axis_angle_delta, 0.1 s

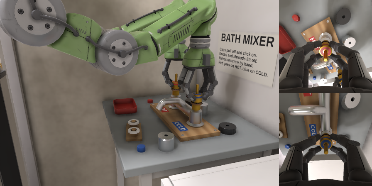R 520 -41 118, 0 0 -100, 100 -1 0, 22, tips 18 -19 146, 18 19 147, -18 20 146, -18 -19 146. L 519 119 117, 0 0 -100, 89 -46 0, 18, tips 19 17 146, 18 -18 146, -18 -15 146, -18 16 146. Base. Camera 178 -641 341, 24 92 -30, 97 -25 -2

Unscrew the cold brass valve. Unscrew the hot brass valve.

right position: 0.0 0.0 0.0; gripper: 1.4; thumb: 0.0 0.4 0.0; index: 0.0 -0.5 0.0; middle: 0.0 -0.3 0.0; ring: 0.0 0.3 0.0
left position: 0.0 0.0 0.0; gripper: 1.3; thumb: 0.0 -0.1 0.0; index: 0.0 0.4 0.0; middle: 0.0 0.1 0.0; ring: 0.0 -0.4 0.0
